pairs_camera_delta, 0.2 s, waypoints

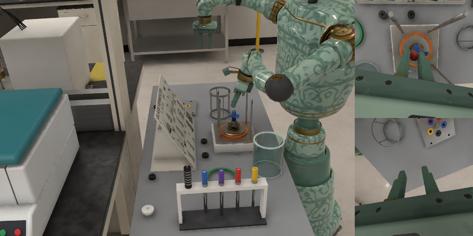R 141 -362 1898, 6 87 49, -96 -9 28, 32. L 245 -66 1637, -27 79 55, 25 -49 83, 17. Base. Camera 982, -6 -87 -50

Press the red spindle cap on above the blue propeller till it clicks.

R: position x=+0 y=+0 z=-1 | L: position x=+6 y=-6 z=+16 rotation rx=+0.0 ry=+0.8 rz=+0.5 grip=-17 | base forward=+0 left=+0 turn_left=+0.0
